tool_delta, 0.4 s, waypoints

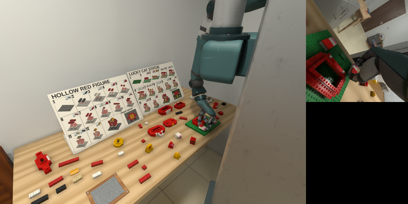R 261 492 636, -26 94 -22, 64 0 -77, 19, tips 15 23 125, 15 69 126, 6 45 63. Base. Camera 533, -1 47 88, 100 3 0

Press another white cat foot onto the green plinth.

R503499508504504501485t501512498i501488497m500500500 B500500500
